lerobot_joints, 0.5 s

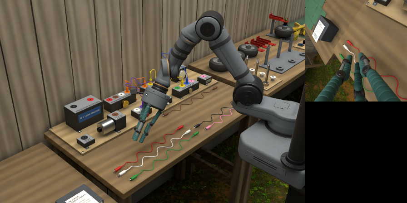R joints -16 -12 28 123 63 40 52, 473 368 94, -3 60 -80, 98 -12 -13, 21. Torso joints 722. Base. Camera -401 1159 937, 61 -61 -50, -70 -71 1
{"j1.pos": -16.5, "j2.pos": -11.5, "j3.pos": 28.0, "j4.pos": 123.2, "j5.pos": 63.0, "j6.pos": 40.4, "j7.pos": 51.9, "grip.pos": 16, "t1.pos": 722.1, "forward.pos": 0.0, "left.pos": 0.0, "turn_left.pos": 0.0}

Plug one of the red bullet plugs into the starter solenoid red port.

{"j1.pos": -19.5, "j2.pos": -11.5, "j3.pos": 44.4, "j4.pos": 133.4, "j5.pos": 101.3, "j6.pos": 64.0, "j7.pos": 14.2, "grip.pos": 16, "t1.pos": 722.2, "forward.pos": 0.0, "left.pos": 0.0, "turn_left.pos": 0.0}
